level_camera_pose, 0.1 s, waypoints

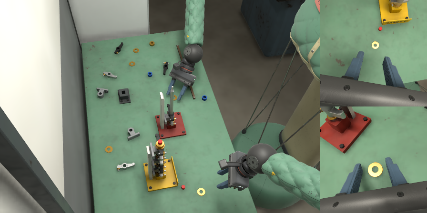R 67 1200 910, -40 69 -60, -83 0 56, 48. L 209 1041 430, -42 90 7, 15 0 99, 40. Base. Camera 1981, 0 82 58, 100 0 0
R517800477460569440417500556048 L552760358458590507515500599040 B500500500

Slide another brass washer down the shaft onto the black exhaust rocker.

R517802477459570441418500557048 L552760357458590507515499599040
